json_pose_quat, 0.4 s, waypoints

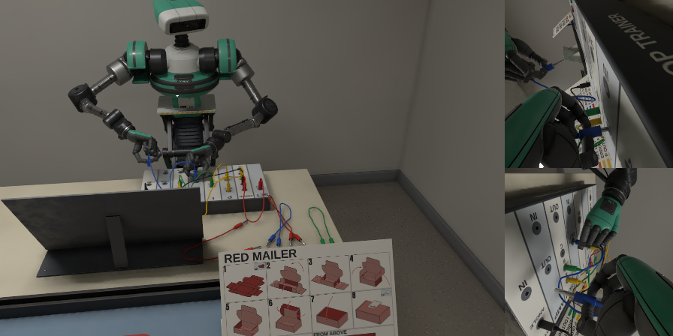R 609 -131 154, 74 14 -66, -18 98 2, 2, tips 18 34 106, 18 58 107, 6 45 63, -10 43 56, -22 42 51. L 613 33 86, 89 -5 -46, 0 99 -11, 1, tips 14 -34 106, 19 -56 108, 6 -45 63, -10 -43 56, -22 -42 51. Base. Camera 2093 74 924, -87 11 -48, 12 99 0
{"right": {"position": [0.609, -0.131, 0.154], "rotation": [0.411, -0.078, 0.907, 0.044], "gripper": 0.002, "thumb": [0.018, 0.034, 0.106], "index": [0.018, 0.058, 0.107], "middle": [0.006, 0.045, 0.063], "ring": [-0.010, 0.043, 0.056], "little": [-0.022, 0.042, 0.051]}, "left": {"position": [0.613, 0.033, 0.086], "rotation": [0.517, -0.029, 0.854, -0.046], "gripper": 0.001, "thumb": [0.014, -0.034, 0.106], "index": [0.019, -0.056, 0.108], "middle": [0.006, -0.045, 0.063], "ring": [-0.010, -0.043, 0.056], "little": [-0.022, -0.042, 0.051]}, "base": [0.000, 0.000, 0.000]}

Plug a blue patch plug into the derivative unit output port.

{"right": {"position": [0.610, -0.131, 0.153], "rotation": [0.410, -0.077, 0.908, 0.044], "gripper": 0.001, "thumb": [0.019, 0.040, 0.104], "index": [0.019, 0.053, 0.105], "middle": [0.006, 0.044, 0.063], "little": [-0.021, 0.041, 0.051]}, "left": {"position": [0.613, 0.034, 0.066], "rotation": [0.512, -0.028, 0.857, -0.042], "gripper": 0.000, "thumb": [0.018, -0.050, 0.096], "index": [0.022, -0.038, 0.097], "ring": [-0.011, -0.043, 0.055]}}
